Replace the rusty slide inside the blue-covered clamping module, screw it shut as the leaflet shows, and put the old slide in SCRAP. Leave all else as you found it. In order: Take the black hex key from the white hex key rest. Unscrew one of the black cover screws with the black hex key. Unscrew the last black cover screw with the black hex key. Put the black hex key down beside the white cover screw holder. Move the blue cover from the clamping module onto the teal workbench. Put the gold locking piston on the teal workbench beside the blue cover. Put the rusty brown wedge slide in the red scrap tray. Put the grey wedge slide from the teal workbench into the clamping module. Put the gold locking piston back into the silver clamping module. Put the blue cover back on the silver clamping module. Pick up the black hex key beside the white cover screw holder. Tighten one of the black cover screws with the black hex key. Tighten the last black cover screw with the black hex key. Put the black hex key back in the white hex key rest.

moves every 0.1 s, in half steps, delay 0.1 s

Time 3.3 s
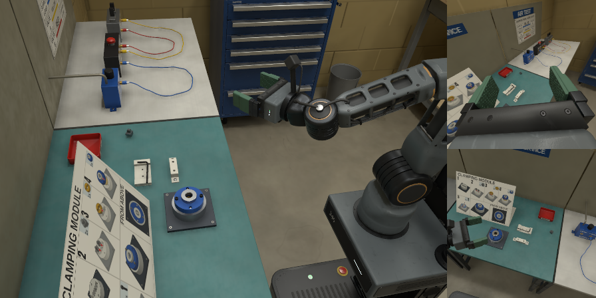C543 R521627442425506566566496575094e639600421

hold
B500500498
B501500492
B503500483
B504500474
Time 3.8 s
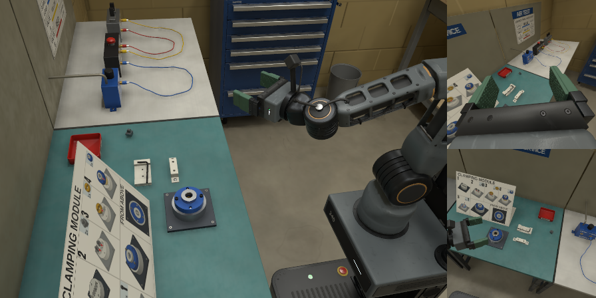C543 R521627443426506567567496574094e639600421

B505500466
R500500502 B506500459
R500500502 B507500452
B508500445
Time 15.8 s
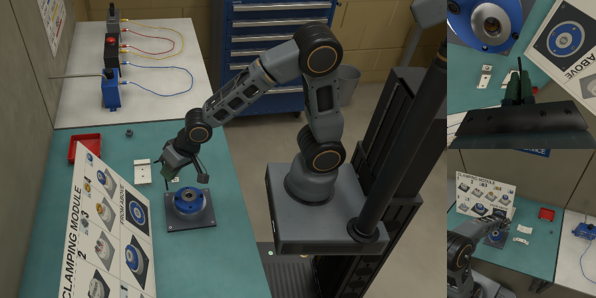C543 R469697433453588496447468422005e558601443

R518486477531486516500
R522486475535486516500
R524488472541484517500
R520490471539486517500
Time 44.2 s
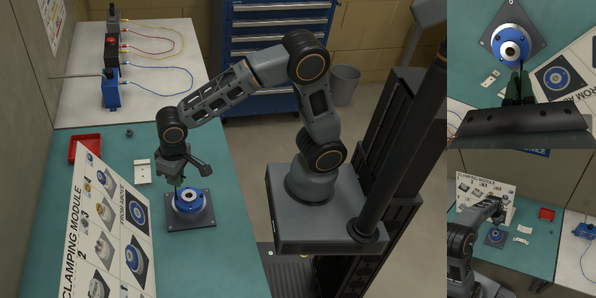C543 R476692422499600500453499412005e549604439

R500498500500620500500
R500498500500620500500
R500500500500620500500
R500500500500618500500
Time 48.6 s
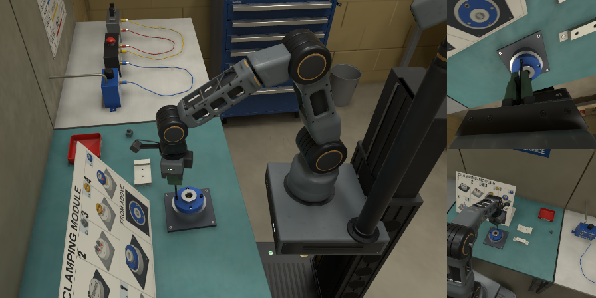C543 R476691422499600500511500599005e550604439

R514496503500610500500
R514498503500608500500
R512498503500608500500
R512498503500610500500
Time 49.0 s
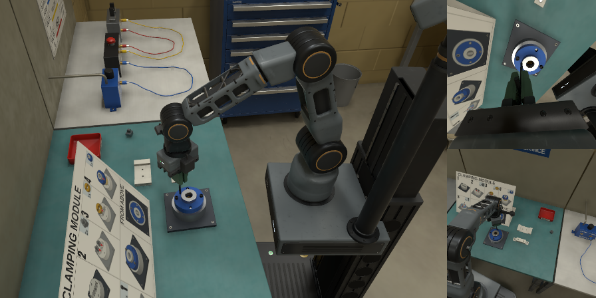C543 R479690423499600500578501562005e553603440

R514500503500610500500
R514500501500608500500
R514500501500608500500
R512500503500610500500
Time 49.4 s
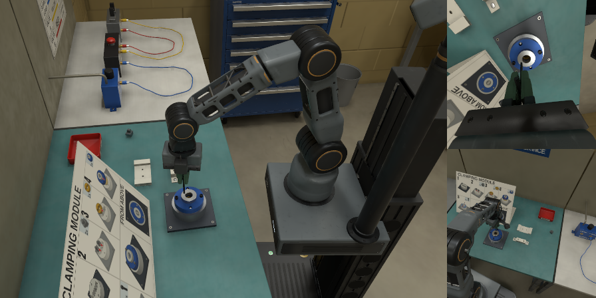C543 R482690423499600500599501486005e555602441

R512500503500610500500
R512500503500608500500
R514500503500608500500
R514500503500608500500
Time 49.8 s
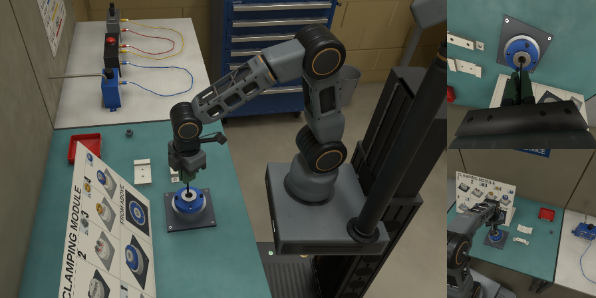C543 R484690424499600500558500418005e558602441

R512500501500610500500
R512502501500610500500
R514502503500610500500
R514500503500610500500
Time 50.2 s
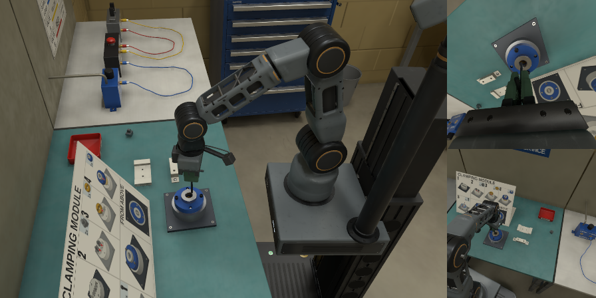C543 R487690424499600500481500402005e560601442

R514500503500608500500
R514502503500608500500
R514502503500610500500
R512502503500610500500
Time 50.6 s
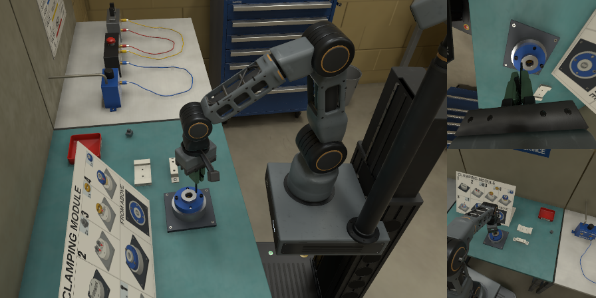C543 R490690425499600500416499446005e563601442

R512504503500606500500
R510504501500586500500
R508504501500562500500
R504504500500534500500
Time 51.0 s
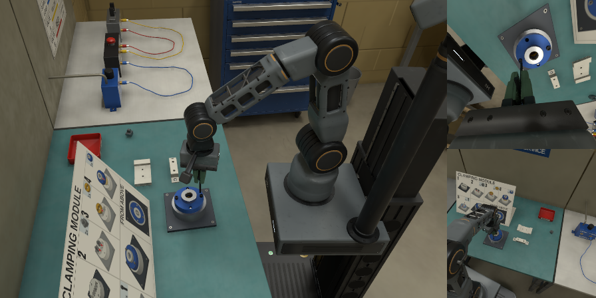C543 R493691425499600500402499518005e564600443

R502502500500514500500
R500500500
hold
hold
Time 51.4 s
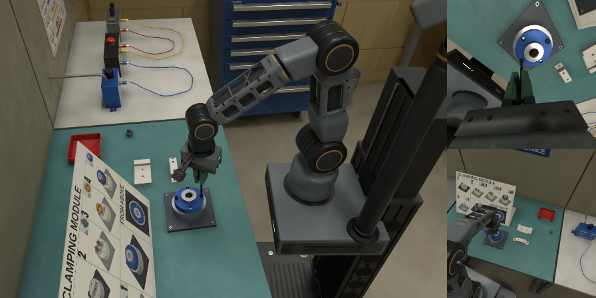C543 R493692425499600500406499533005e565600443

R500504500
R500510500
R500516500
R500516500
R500510500
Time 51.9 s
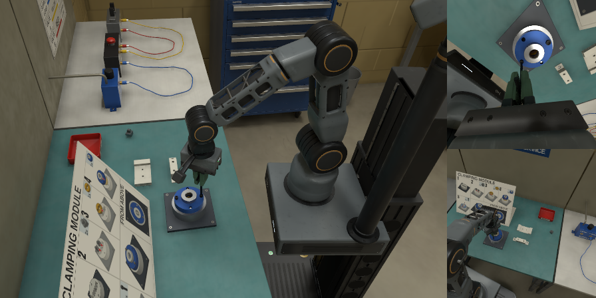C543 R493694425499600500406500533005e564600443

R500504500
hold
hold
hold
R500500500500454500500
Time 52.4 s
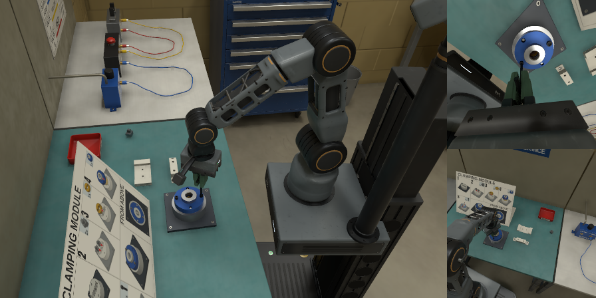C543 R493695425499600500406499533005e563600442

R500502500500406500500
R500502500500386500500
R500502500500386500500
R500502500500386500500
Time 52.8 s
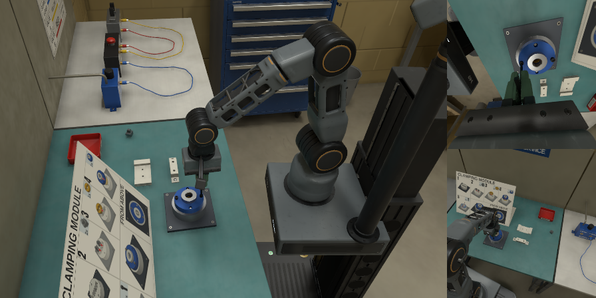C543 R493695425499600500405499469005e563600442

R500502500500384500500
R500500500500386500500
R500500500500386500500
R500502502500386500500
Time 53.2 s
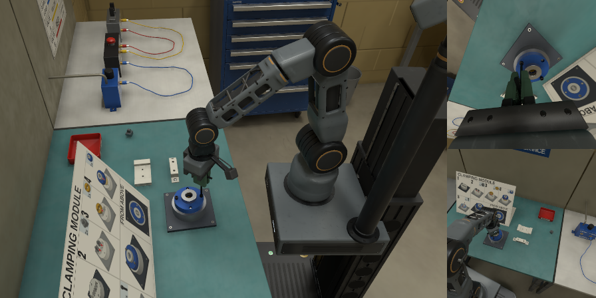C543 R493695425499600500460500408005e563600442

R500502502500386500500
R500502502500386498500
R500500500500386498500
R500500500500386500500
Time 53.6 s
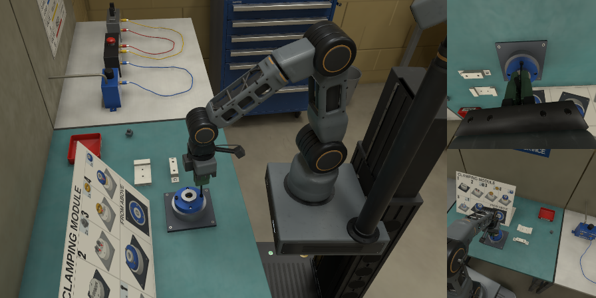C543 R493695425499600500542500409005e563600443

R500500502500384500500
R500502502500386500500
R500502502500386500500
R500502500500386500500
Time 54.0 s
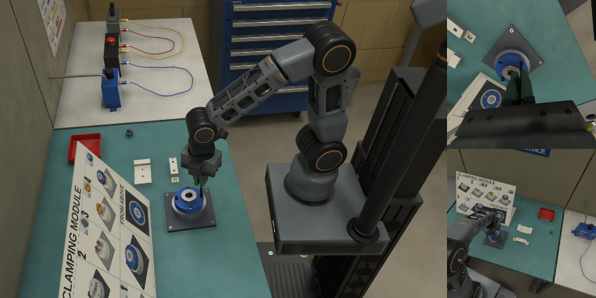C543 R493695426499600499596501472005e563600443

R500502500502386500500
R500500500500386500500
R500500502500386500500
R498500500500386500500
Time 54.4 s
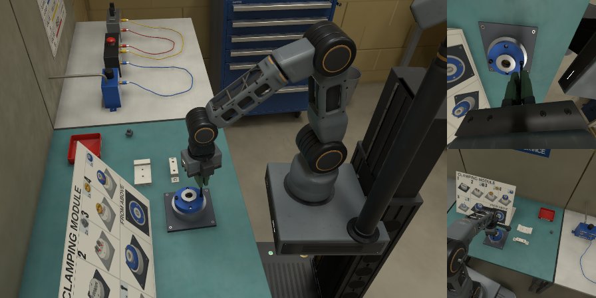C543 R493695425499600499585501553005e563600443

R498500500500386500500
R500500500500386500500
R500500500500392500500
R500494500500432500500
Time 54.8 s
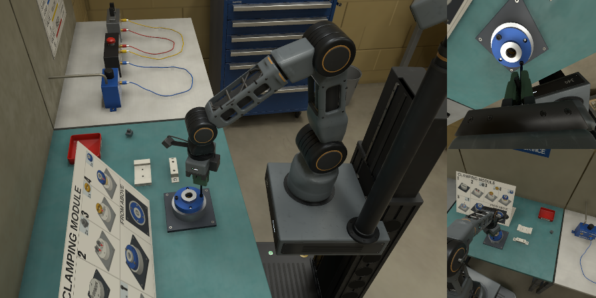C543 R493695425499600500517500599005e563600442

R500486500500482500500
R500486500500546500500
R500494502500594500500
R498500502500616500500
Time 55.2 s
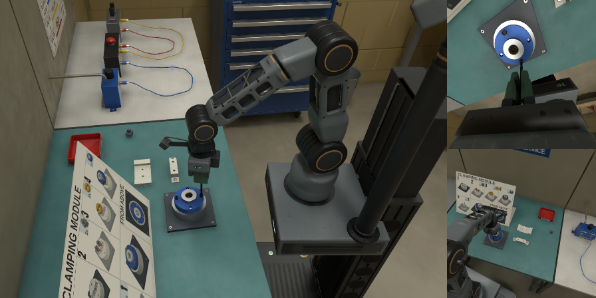C543 R493693425499600500521500598005e564600443

R500500500502618500500
R502500500502618500500
R500500500500620500500
R500500500500618500500
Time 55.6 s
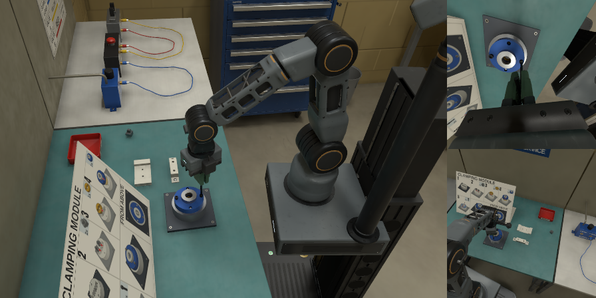C543 R493693426499600500588501547005e564600443

R500500500500620500500
R500500500502618500500
R502500500502618500500
R502500500500620500500
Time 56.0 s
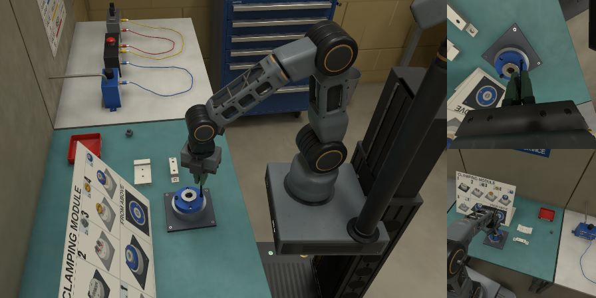C543 R493693426499600500592501462005e564600443

R500500500500620502500
R500500500500620500500
R500500498500618500500
R500500498500620500500
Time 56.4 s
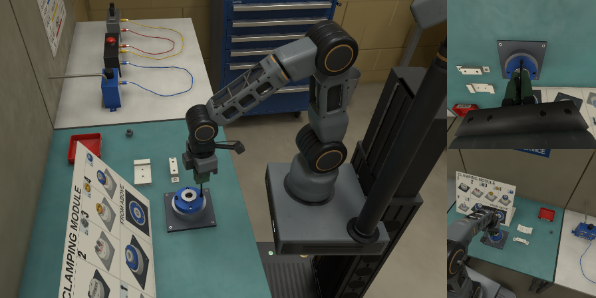C543 R493693426499600500529500404005e564600443

R500500500500620500500
R500500500500620500500
R500500500500618500500
R498500500500620500500
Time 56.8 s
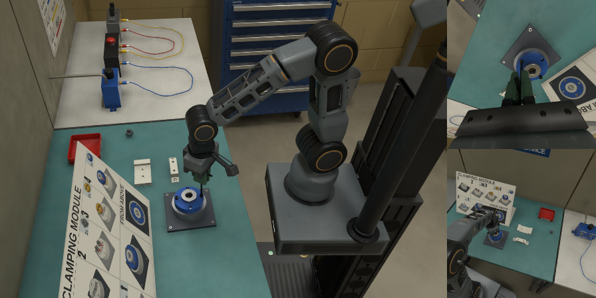C543 R493693425500600500444500417005e564600443

R498500500502620500500
R500500500502620500500
R500498500500620502500
R500498500500618502500
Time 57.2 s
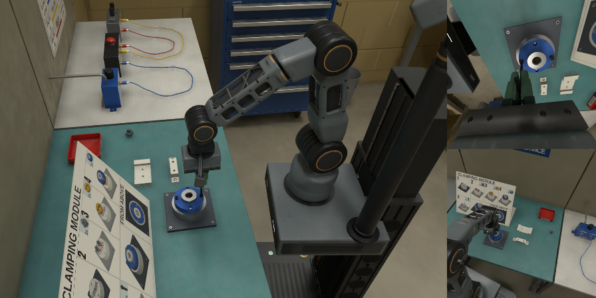C543 R493693425500600500400500491005e564600443

R500502500500610500500
R500508500500572500500
R500514500
R500510500500504500500
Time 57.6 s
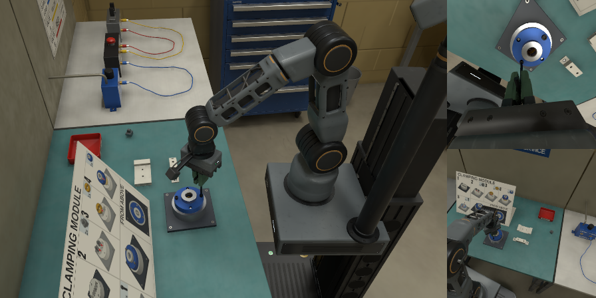C543 R493694425499600500415500552005e564600443

hold
hold
R500502500500452500500
R500502500500402500500
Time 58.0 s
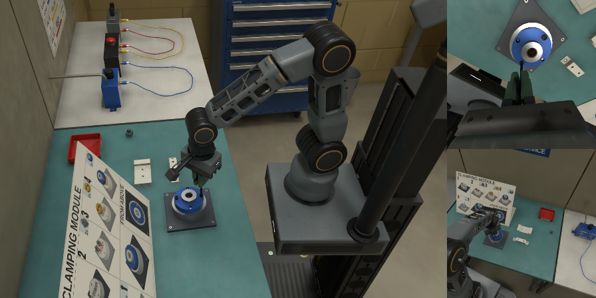C543 R493695425499600500413500550005e563600442

R500502500500382500500
R500502500500380500500
R500502500500380500500
R500502500500380500500
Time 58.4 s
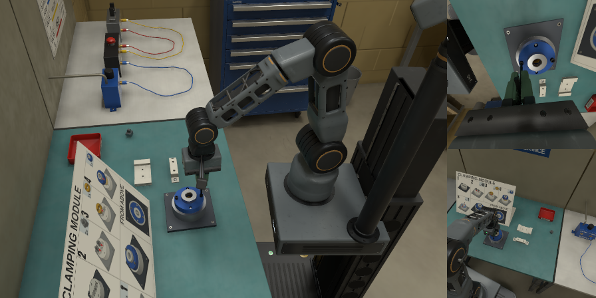C543 R493695425499600500406499467005e563600442

R500502500500380500500
R500502500500380500500
R500502500500380500500
R500502502500380500500
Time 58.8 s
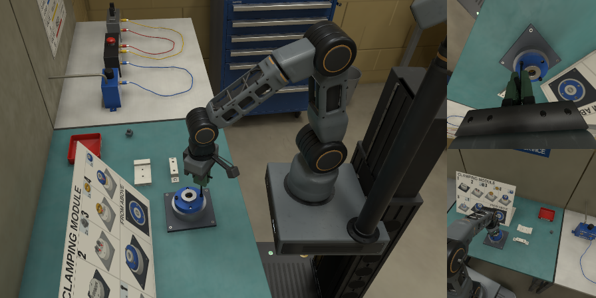C543 R493695425499600500466500406005e563600442

R500502502500380498500
R500502502500380500500
R500502500500380500500
R500502500500382500500
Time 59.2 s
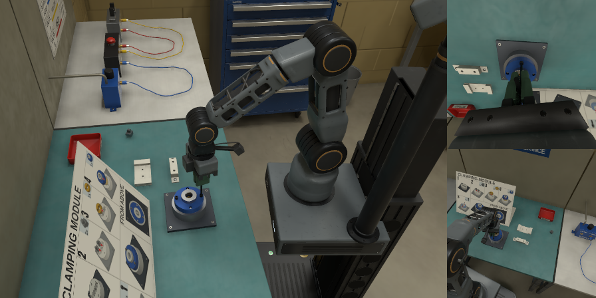C543 R493695425499600499552500414005e563600443

R500502500500380500500
R500502502500380500500
R500502500500380500500
R498502500500382500500
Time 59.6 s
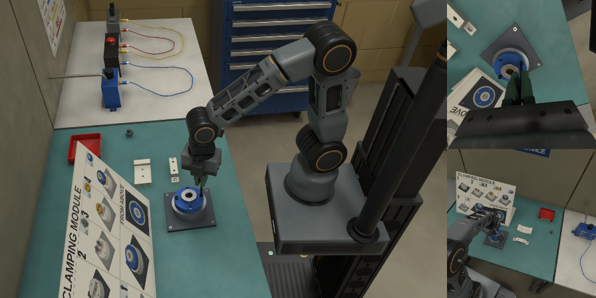C543 R493694426499600499599501485005e563600443

R498502500500380500500
R500502500500380500500
R500502500500380500500
R500502500500380500500
